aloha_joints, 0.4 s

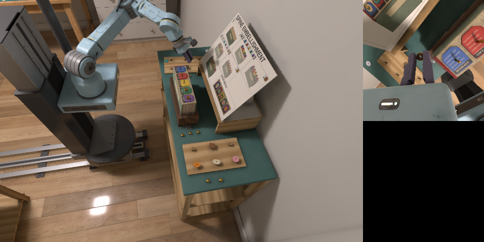R joints -56 74 -104 111 -72 -77 -7, 601 -9 983, 49 -30 -82, -53 -85 0, 15. Torso joints 458. Base. Camera 459 -832 1670, 8 55 -83, 99 -9 4
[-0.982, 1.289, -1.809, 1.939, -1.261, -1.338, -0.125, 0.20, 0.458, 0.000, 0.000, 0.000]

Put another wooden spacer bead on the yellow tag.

[-0.835, 1.127, -1.820, 2.023, -1.130, -1.473, -0.613, 0.13, 0.456, 0.000, 0.000, 0.000]
